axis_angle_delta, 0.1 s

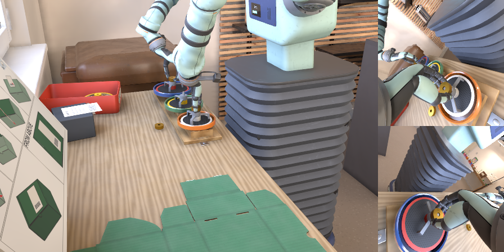R 339 -219 89, 0 -1 -100, -58 81 -1, 22, tips 13 22 105, 20 57 106, 5 58 105. L 344 90 88, 0 0 -100, 35 94 0, 22, tips 13 -21 104, 21 -56 105, 6 -55 104. Base. Camera 671 1127 529, -25 -87 -42, -96 29 -2

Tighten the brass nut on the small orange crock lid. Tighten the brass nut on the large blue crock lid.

right position: 0.0 -0.1 0.0; rotation: 0.02 0.00 -1.00 14.4; gripper: 0.7; thumb: 0.3 2.2 -0.7; index: -0.1 -1.1 -0.4; middle: -0.1 -1.1 -0.4
left position: 0.1 -0.1 0.0; rotation: 0.00 0.00 -1.00 14.6; gripper: 0.7; thumb: 0.1 -2.3 -0.8; index: -0.3 1.2 -0.4; middle: 0.0 0.8 -0.3
base: 0.0 0.0 0.0
